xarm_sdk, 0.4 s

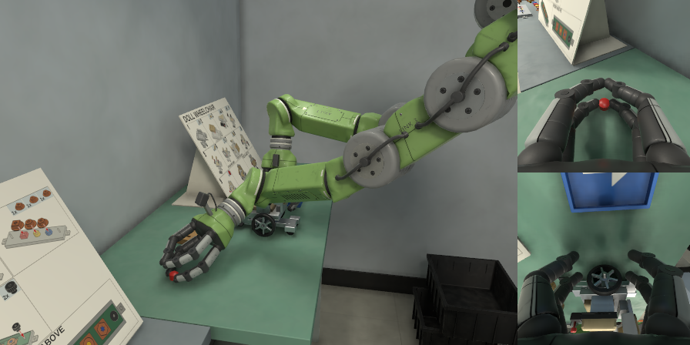R 562 -184 833, -2 28 -96, -100 -6 0, 70, tips 19 -43 147, 18 43 147, -18 42 146, -18 -42 146. L 657 198 832, 43 79 -44, 88 -48 1, 0, tips 18 7 146, 18 -5 146, -18 -13 147, -18 15 148. Base. Camera 255 813 1245, 32 -90 -29, -94 -34 -1
right.set_servo_cartesian([562.2, -183.5, 833.5, -179.9, 16.3, -86.7])
right.set_gripper_position(471)
right.move_thumb(18.5, -43.0, 146.7)
right.move_index(18.4, 42.9, 146.6)
right.move_middle(-18.4, 42.3, 146.4)
right.move_ring(-18.4, -42.4, 146.5)
left.set_servo_cartesian([656.9, 197.8, 832.5, 179.3, -63.9, 62.1])
left.set_gripper_position(0)
left.move_thumb(18.4, 6.7, 146.0)
left.move_index(18.4, -4.9, 146.0)
left.move_middle(-18.4, -13.0, 147.0)
left.move_ring(-18.4, 15.4, 147.6)
base.move(0.0, 0.0, 0.0)

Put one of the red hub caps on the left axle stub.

right.set_servo_cartesian([560.2, -264.2, 866.3, -174.7, 4.2, -82.7])
right.set_gripper_position(474)
right.move_thumb(18.5, -43.2, 146.7)
right.move_index(18.4, 42.6, 146.3)
right.move_middle(-18.4, 42.1, 146.3)
right.move_ring(-18.4, -42.2, 146.5)
left.set_servo_cartesian([625.2, 143.5, 861.9, 166.3, -37.6, 75.5])
left.move_thumb(18.4, 6.0, 144.8)
left.move_index(18.4, -2.7, 143.8)
left.move_middle(-18.4, -5.9, 144.0)
left.move_ring(-18.4, 6.4, 144.1)
base.move(0.0, 0.1, 0.0)
